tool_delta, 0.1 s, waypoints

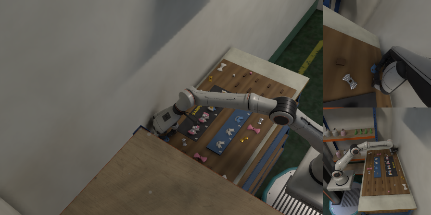R -154 1482 952, -9 99 9, -92 -5 -38, 0, tips 24 51 154, 26 82 156, 9 61 101, -14 57 90, -30 56 81. Base. Camera 2332, -9 79 61, 99 12 0

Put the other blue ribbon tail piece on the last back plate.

R498501480500501499500t501506498i500495498m500500493r500501494l500502495 B500499500
